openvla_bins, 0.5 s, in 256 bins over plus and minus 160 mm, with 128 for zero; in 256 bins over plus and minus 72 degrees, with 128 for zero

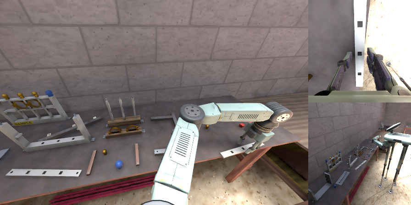R 509 243 573, 0 82 57, 26 55 -79, 41. Base. Head 4 35. Camera 558, 0 -82 -57

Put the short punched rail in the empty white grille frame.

128 136 133 128 128 128 72 128 128 128 128 128
